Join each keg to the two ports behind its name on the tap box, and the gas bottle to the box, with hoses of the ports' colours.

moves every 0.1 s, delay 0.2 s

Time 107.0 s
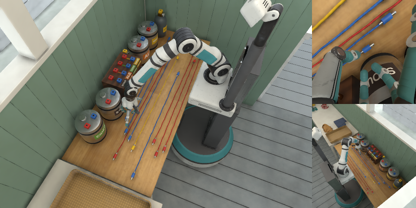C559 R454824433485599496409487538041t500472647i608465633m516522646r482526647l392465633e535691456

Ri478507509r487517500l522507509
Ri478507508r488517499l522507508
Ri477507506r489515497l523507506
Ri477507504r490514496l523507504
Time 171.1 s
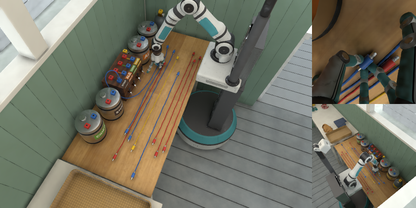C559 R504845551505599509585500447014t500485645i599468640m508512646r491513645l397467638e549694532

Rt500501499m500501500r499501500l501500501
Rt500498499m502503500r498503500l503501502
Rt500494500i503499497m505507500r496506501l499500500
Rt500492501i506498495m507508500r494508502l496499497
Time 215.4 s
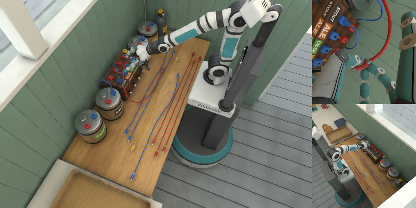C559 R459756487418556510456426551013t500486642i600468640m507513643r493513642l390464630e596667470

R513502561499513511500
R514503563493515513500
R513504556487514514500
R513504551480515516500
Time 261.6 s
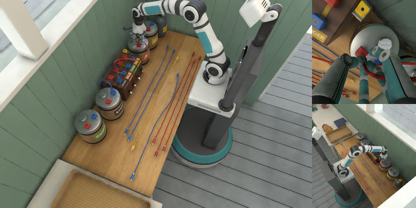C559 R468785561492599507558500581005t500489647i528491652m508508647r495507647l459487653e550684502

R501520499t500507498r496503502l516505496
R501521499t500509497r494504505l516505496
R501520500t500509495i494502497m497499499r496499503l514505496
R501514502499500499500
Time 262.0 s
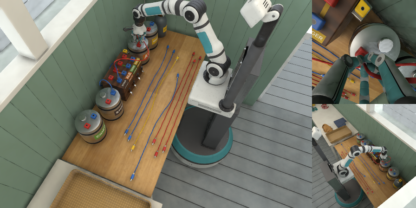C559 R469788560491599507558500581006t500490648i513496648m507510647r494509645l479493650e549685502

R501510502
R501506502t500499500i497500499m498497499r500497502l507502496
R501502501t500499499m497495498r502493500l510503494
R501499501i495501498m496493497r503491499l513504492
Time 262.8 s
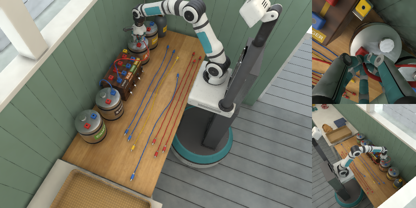C559 R469787561492600506558500581005t500487647i512495648m508507648r495506648l490496647e549685502

Rt500487500i509497500m504509501r494508501l491497500
Rt500487498i509495500m505509500l491495500
Rt500486498i508494500r493507501l492494500
Rt500483498i509496500m506508499r493507500l491496500
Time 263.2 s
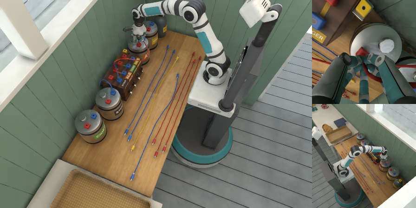C559 R468787560492600506558500581012t500484647i513496647m509512648r493509647l488496645e549685502

Rt500485501i510497500m506508499r494508500l490497499
Rt500490502i511498500m506508499r495508500l489498500
Ri512498500m507509500r495509499l487497501
R501499500t500500501m505508500r495509499l489498502
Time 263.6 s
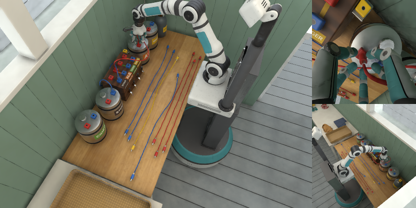C559 R468788560492600506558500581043t500463646i526490647m516522647r485519648l476491645e549685502

Rr495508499
hold
Rm501501500
hold
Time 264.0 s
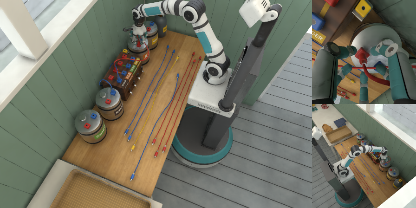C559 R468788561492600506558500581055t500463647i534489647m521529647r480527646l466489647e549684502

hold
R501482500
R501464500
R501452500
R501453500
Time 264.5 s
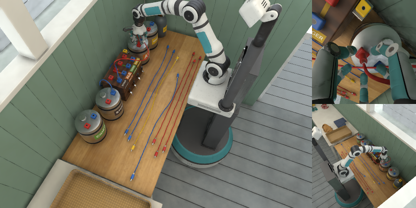C559 R468783561492599506558500581057t500463647i534489647m522530647r479529646l465489647e551683501

R501469500
R501488500
hold
hold
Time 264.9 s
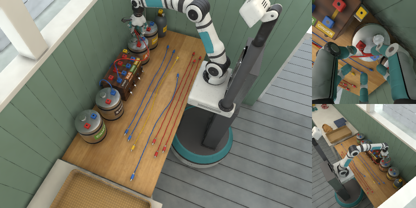C559 R469767560492599506558500581057t500463647i534489647m522530647r479529646l465489647e554681499

hold
hold
R502492501
R505486503500501500500
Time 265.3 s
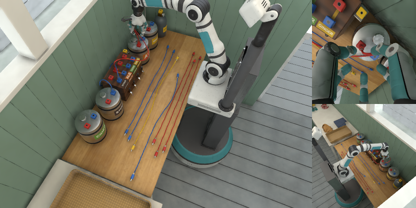C559 R468768561492600506558500581057t500463647i534489647m522530647r479529646l465489647e554681499

R516485513500506500500
R528491525499511500500
R540499536499516501500
R548507541499521501500
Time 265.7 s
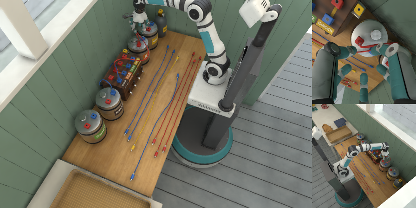C559 R473763564493600506563500578057t500463647i534489647m522530647r479529646l465489647e556680499

R552518540499524500500
R551529537499526500500
R547540531500528501500
R545547525500529502500
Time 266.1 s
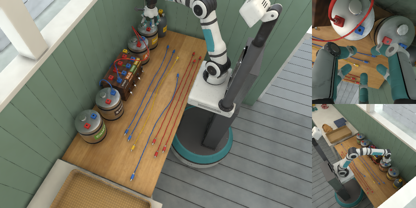C559 R492768581494600506584502555057t500463647i534489647m522530647r479529646l465489647e562679503

R542552520500528502500
R540554517500528502500
R537557515500528502500
R535558513501526502500
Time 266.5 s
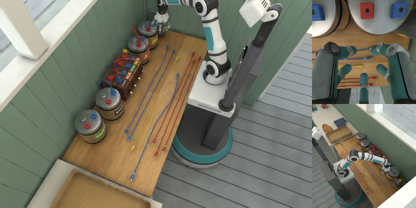C559 R511789591494599508599505516057t500463647i534489647m522530647r479529646l465489647e566680509

R528556511501521502500
R519551508500516501500
R510541504
R503530501501502500500
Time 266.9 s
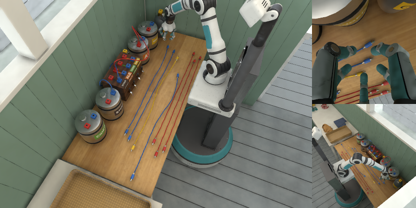C559 R524813597494599510598508480057t500463647i534489647m522530647r479529646l465489647e566686519

R501515499
R501505498
R501499499500500500500
hold
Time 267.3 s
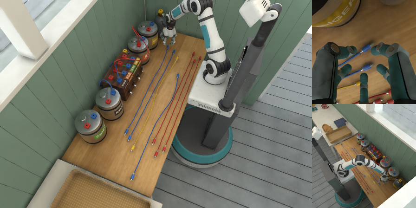C559 R526824597495599511597508476057t500463647i534489647m522530647r479529646l465489647e564692525

hold
R501513502501500499500t500503500i533490504m499498500r501499500l468490504
R501528505t500506500i578475482m497496500r503496500l422475482
R501536505501500499500t500509500m495493500r505493500
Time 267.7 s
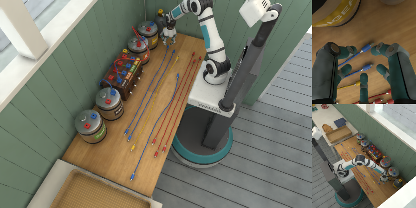C559 R526825598495599511597508476057t500463647i535488647m522530647r479529646l465489647e564692526

R501535504501500499500t500511500m494491500r506491500
R501531501t500506500m497496500r504494500
R501525500t500506500m497496500r503496500
R501514499t500504498i502499499m498497499r502498499
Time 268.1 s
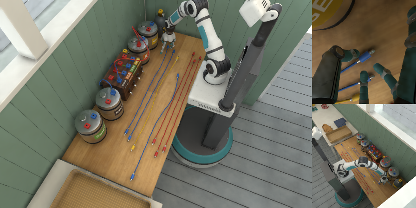C559 R526841600497599511597506476037t500474647i611464631m516522647r484521647l389464631e559702533

Rt500513494i499500502m493490495r507491495l503501503
Rt500501500i501500500m498498500r501499501l499500500
Rt500504498i498501501m497496498r502498499l501500501
Rt500509495i497501503m495493496r504494496l504501503
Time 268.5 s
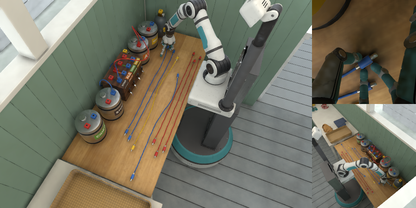C559 R526845600497599511597506476021t500483644i612464630m512516644r489515644l388464630e559705535

Rt500496502i501500499m501502502r498503503l499499499
Ri502499498r496505503l497499497
Rt500503499i500500499m498497499r502497499l496499496
Rt500522486i498500502m488484488r511485490l501500500
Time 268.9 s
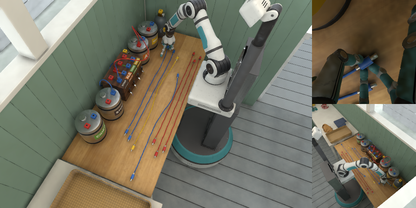C559 R526845600497599512597506476023t500480645i611464631m512517646r489516645l390464632e559704535

Rt500534474i496501503m481474478r517476480l506502505
Rt500529477i495502504l506502505
Ri494502505m486478482r514477481l506502505
Ri494502505m488478482r512478482l506502505
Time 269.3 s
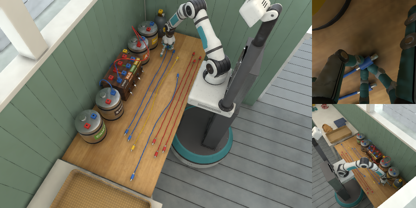C559 R526845600497599512597506476013t500486643i607465634m507513643r493513643l392465633e559704535

Ri494502504l506502504
Ri497501502m489478483r512477482l506502504
Ri498500501m489477483l506502504
Ri496501502l507502504
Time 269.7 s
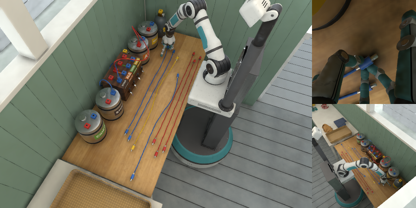C559 R526845600497599512597506476013t500487643i600468640m507513643r493513643l400468639e559704535

Ri507498493
Rt500527478i509497492l504501502
Ri512496490l501500500
Ri509497492l499500499
Rl498500499
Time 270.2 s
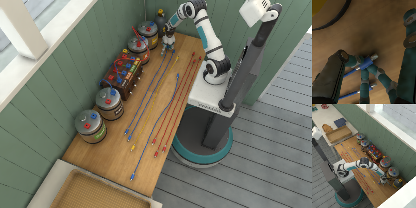C559 R526845600496599511597506476013t500486643i606465634m507513643r493513643l404469641e559704535

Rm489478483
hold
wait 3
R501489500
R501477500
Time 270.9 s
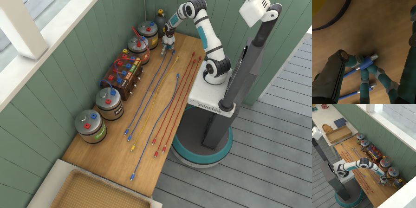C559 R526845600497599511597506476013t500486643i609464631m507513643r493513643l402468640e559704535

R501459499500499501500
R502447498499497501500
R505452497501485500500
R510468494503472499500
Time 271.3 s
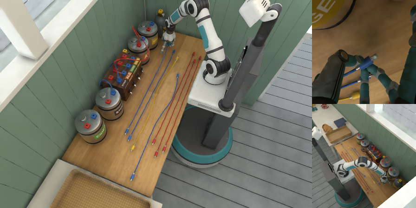C559 R526830600495599511597507478013t500486643i609464631m507513643r493513643l402468640e563695529

R512481493504464497500
R511487493505462496500
R510491494505461495500
R509492494505461495500
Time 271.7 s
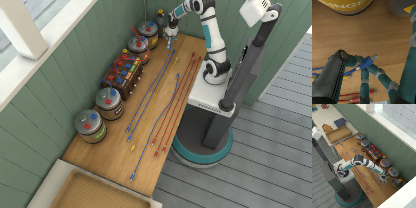C559 R530820597493599514597503525013t500486643i609464631m507513643r493513643l402468640e567688522

R508492494505461495500
R508491494506460494500
R507492495506460494500
R506492495505461493500
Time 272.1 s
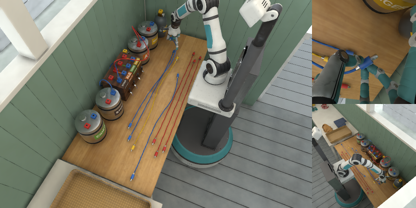C559 R533817595492598517572494569013t500486643i609464631m507513643r493513643l402468640e569685519

R506493495505461493500
R505492496506461493500
R504493496506461493500
R504492495506461492500
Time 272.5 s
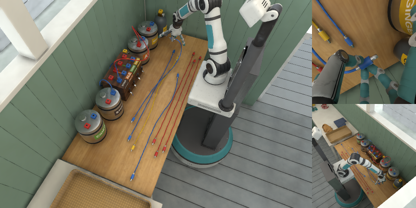C559 R536814593490597520515481597013t500486643i609464631m507513643r493513643l402468640e572681515

R504492495506461492500
R503492496507461492500
R503492496507461491500
R502491495507461491500
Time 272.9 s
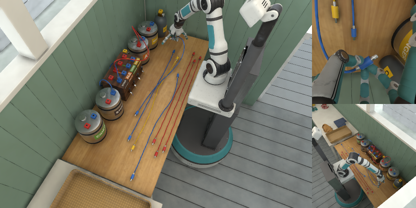C559 R537811592489597524458474587013t500486643i609464631m507513643r493513643l402468640e574679511

R501489495507462491500
R500489495508462491500
R499488496508462491500
R497487495509462490500
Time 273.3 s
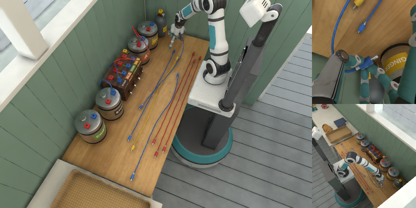C559 R537807590487595527415475547013t500486643i609464631m507513643r493513643l402468640e576676507

R494483494510462490500
R490478492512463491500
R481465490515466494500
R471454486518469497500
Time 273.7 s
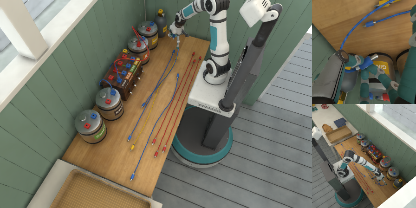C559 R534800588484593533401486492013t500486643i609464631m507513643r493513643l402468640e578673500

R467448483521470499500
R467447481522472500500
R465445478521480505500
R461444476519486511500
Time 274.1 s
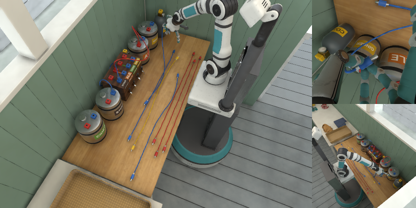C559 R522782583471583547412497452013t500486643i609464631m507513643r493513643l402468640e583669487

R456446475518489514500
R451452475517489515500
R446466475517488516500
R446485478517488515500
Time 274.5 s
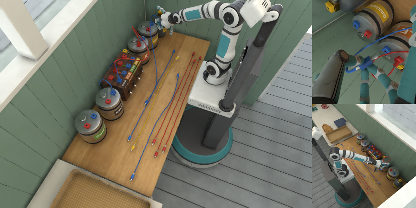C559 R502756573446559561426502432013t500486643i609464631m507513643r493513643l402468640e593667470

R456517493511492510500
R469545510
R479553517
R485545515500500501500
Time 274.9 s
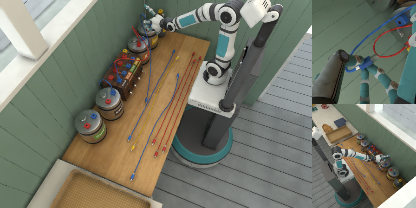C559 R483760569432540562434504425013t500486643i609464631m507513643r493513643l402468640e582668480

R490533511
R494523508
R498512504
R500503501
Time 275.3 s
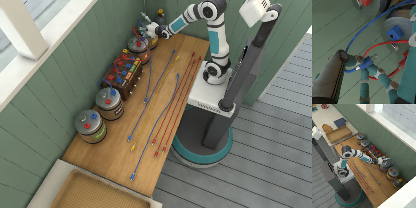C559 R477775574432540562434504425013t500486643i609464631m507513643r493513643l402468640e571672490

hold
hold
R500509501505497506500
R499519503511495512500
